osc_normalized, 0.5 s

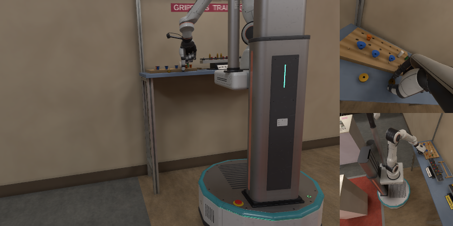R 445 313 874, 2 0 -100, 98 -18 2, 5, tips 32 46 178, 31 88 181, 8 57 91, -14 53 84, -30 53 78. Base. Camera -1203 552 934, 97 -7 -21, -9 -100 -5

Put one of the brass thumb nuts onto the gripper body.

[0.057, -0.090, 0.457, -0.001, -0.004, 0.127, 1.00, 0.000, 0.000, 0.000, 0.000, 0.000, 0.000, 0.000, 0.000, 0.000, 0.000, 0.000, 0.000, 0.000, 0.000, 0.000, 0.000, 0.000, 0.000]
